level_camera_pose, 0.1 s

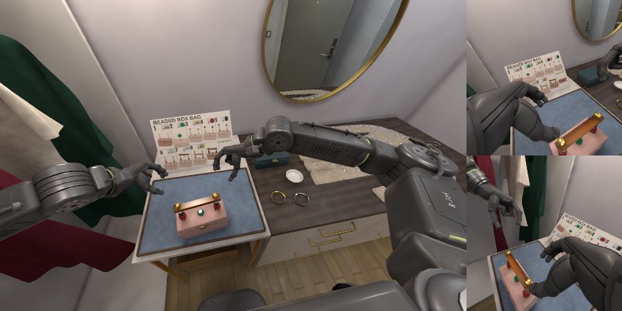R -29 375 303, -35 87 -36, -71 0 70, 48, tips 12 9 105, 20 70 106, 5 70 105, -8 34 56, -18 33 50. L -209 377 265, 50 86 9, 18 0 -98, 48, tips 13 -9 105, 20 -70 106, 5 -69 105, -8 -34 55, -18 -33 50. Base. Camera 1539, 0 71 71, 100 0 0
R493594326465587464429500570048t500500500i500500500m500500500r500500500l500500500 L448594316550586509518500402048t500500500i500500500m500500500r500500500l500500500 B500500500

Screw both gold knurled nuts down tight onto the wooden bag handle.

done
